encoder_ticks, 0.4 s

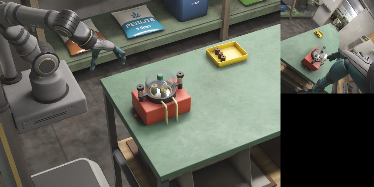R joints -2 -31 -57 101 3 72 -51, 215 -288 271, 0 0 -100, 99 -11 0, 81, tips 13 -10 103, 20 88 105, 6 89 105. Torso joints 498. Base. Camera -146 -1448 1173, 28 70 -65, 91 -41 -5
2027,1697,1397,3195,2077,2867,1465,81,13,-10,103,20,88,105,6,89,105,498,0,0,2048

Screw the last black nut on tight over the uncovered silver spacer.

1977,1695,1354,3169,2086,2903,1408,81,13,-10,103,20,90,105,6,89,105,498,0,0,2048
